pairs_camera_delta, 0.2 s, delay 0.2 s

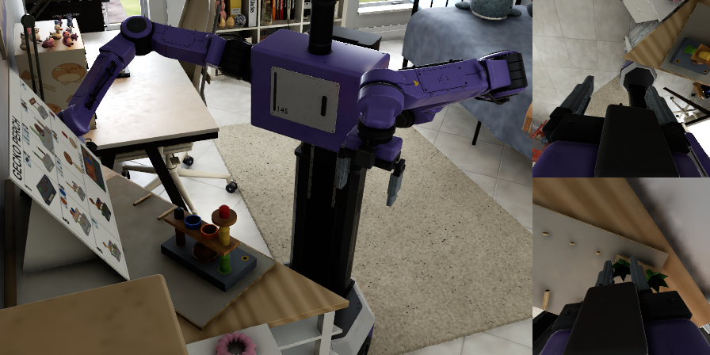R -522 60 1519, -8 97 24, -99 -11 9, 31. L 198 23 1117, -2 81 58, -86 -31 41, 94. Base. Camera 1006, 3 -83 -56

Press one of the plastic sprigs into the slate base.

R: position x=+8 y=-22 z=-16 grip=-2 | L: position x=+0 y=+0 z=+0 | base forward=+0 left=+0 turn_left=+0.0
